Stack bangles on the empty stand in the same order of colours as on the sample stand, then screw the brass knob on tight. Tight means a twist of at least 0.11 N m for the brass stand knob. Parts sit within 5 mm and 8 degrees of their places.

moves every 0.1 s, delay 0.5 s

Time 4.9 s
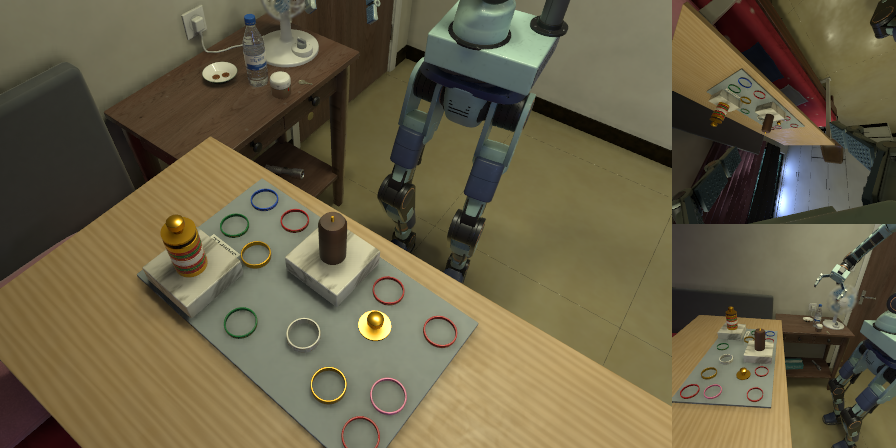C552 R508633495508563423584538539138e572539532

hold
B505501500
B516502500
B531504500
B544505500
B554507499
B557507499
B554507500
B547506500
B535504500
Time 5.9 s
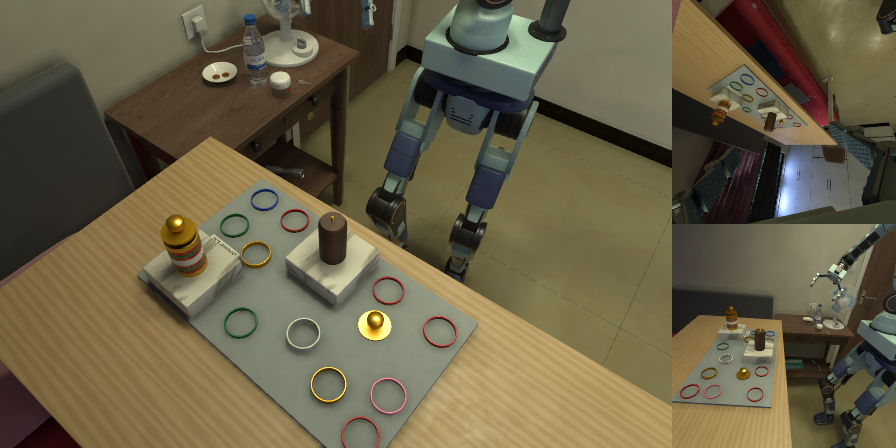C552 R504633485508563422584538539138e567539521

B520502500
hold
hold
hold
hold
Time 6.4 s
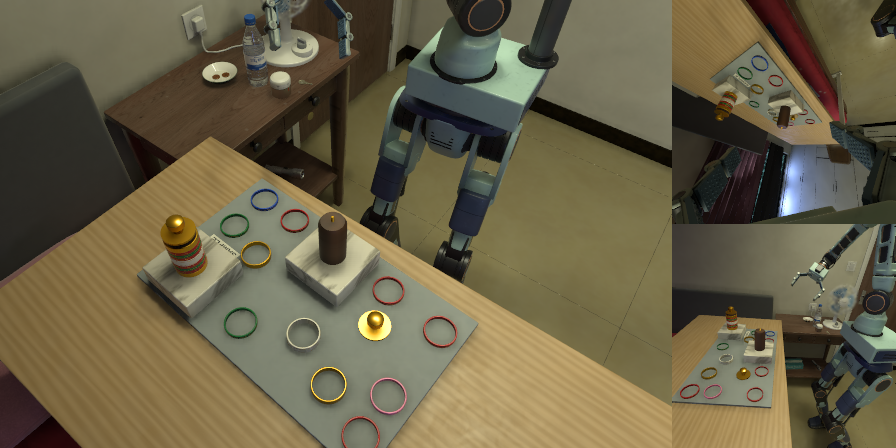C552 R492633459508563423584537539138e556539496

hold
hold
R501500484501496504460
R501501468502491507460
R502503460503488510460
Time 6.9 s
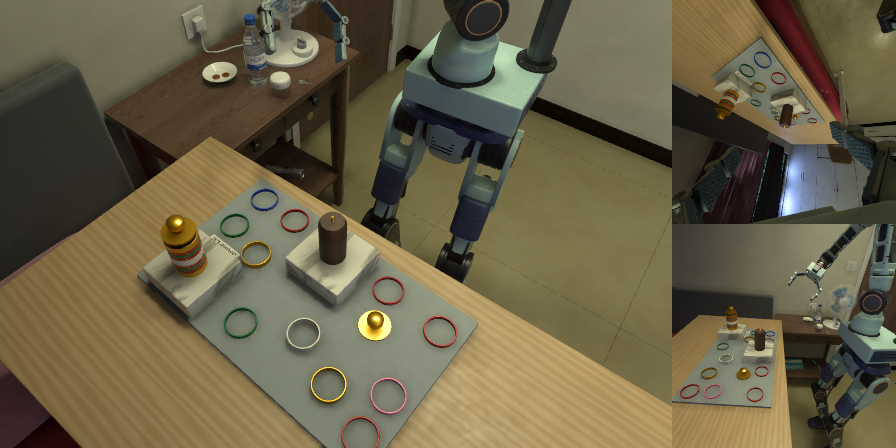C552 R491633458508563423584538539138e555539495

R501504458503486512460
R501505460503486512460
R501506462503486512500
R501506464503486512500
R502506466503486512500
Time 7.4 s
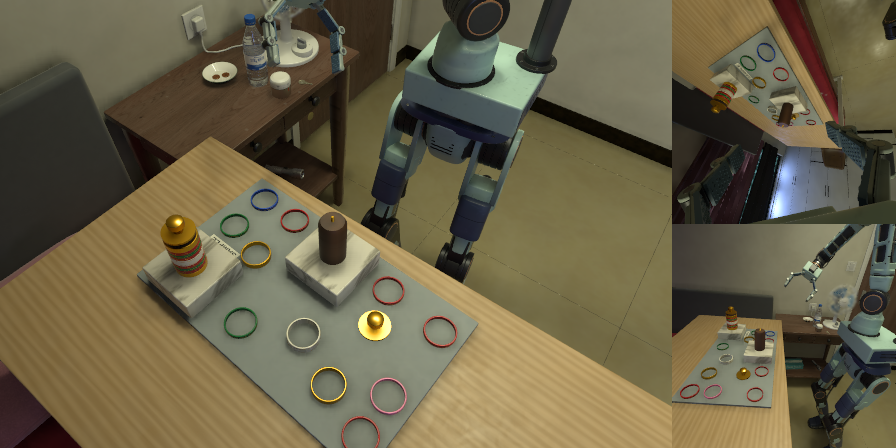C552 R492634449510565425577542547123e556538494

R501506467503486512500
R501506468503486512500
R501506469502486512500
R502507470502485513500
R502507470503486513500
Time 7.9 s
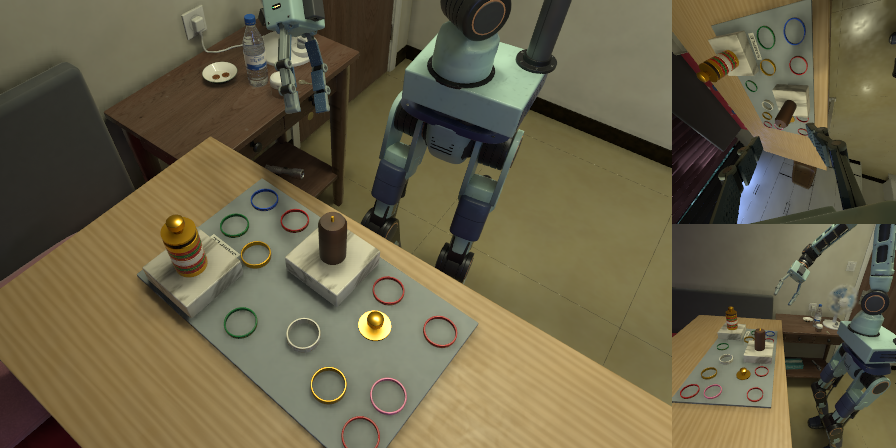C552 R493637426515573433547554570076e555539488

R502507470503486512500
R502508470503486512500
R502508470503486512500
R503508471503486512500
R503508471503486512500
